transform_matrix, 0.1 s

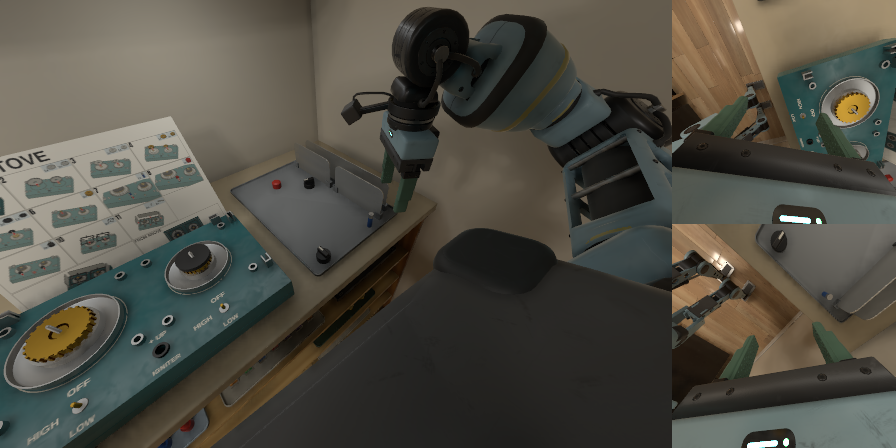R 365 -328 220, 0 1 -100, 87 -50 -1, 76. L 368 329 221, 0 0 -100, 91 -41 0, 96. Base. Head -36 46. Camera 160 -46 473, 56 -41 -72, -59 -81 0
right matrix: 0.497 0.868 -0.003 0.365 0.868 -0.497 0.011 -0.328 0.008 -0.008 -1.000 0.220; gripper: 0.076
left matrix: 0.408 0.913 -0.003 0.368 0.913 -0.408 0.000 0.329 -0.001 -0.003 -1.000 0.221; gripper: 0.096
base: 0.000 0.000 0.000
head: -0.632 0.802

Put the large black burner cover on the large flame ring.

right matrix: 0.497 0.868 -0.005 0.365 0.868 -0.497 0.011 -0.329 0.007 -0.009 -1.000 0.219
left matrix: 0.408 0.913 -0.002 0.368 0.913 -0.408 0.000 0.329 -0.001 -0.002 -1.000 0.222
base: -0.001 0.002 -0.018
head: -0.629 0.802
